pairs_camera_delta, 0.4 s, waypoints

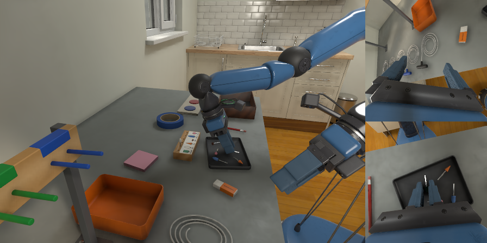R 154 84 709, 44 85 29, -24 43 -87, 18. L 184 111 389, -74 64 19, 48 31 82, 94. Camera 409, 0 -90 -44

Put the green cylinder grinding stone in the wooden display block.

R: position x=+0 y=+0 z=+0 grip=-5 | L: position x=+0 y=+0 z=+0
